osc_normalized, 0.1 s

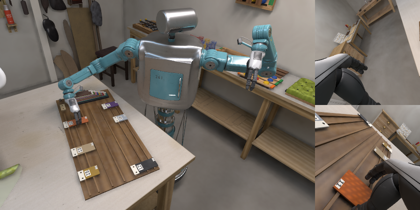R 362 -496 40, 0 0 -100, 74 67 0, 68, tips 15 5 125, 21 88 126, 4 88 126. L 314 411 450, 0 0 -100, -100 0 0, 96, tips 15 12 123, 21 -106 124, 4 -106 125. Base. Camera 1277 176 937, -79 -15 -59, -23 97 5

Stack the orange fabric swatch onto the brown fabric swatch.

[-0.001, 0.001, -0.024, 0.000, 0.000, 0.000, -0.27, 0.000, 0.000, 0.000, 0.000, 0.000, 0.000, 0.000, -0.006, 0.000, 0.000, 0.000, 0.000, 0.000, 0.000, 0.000, -1.00, 0.000, 0.000, 0.000, 0.000, 0.000, 0.000, 0.000, 0.000, 0.000, 0.000, 0.000, 0.000]
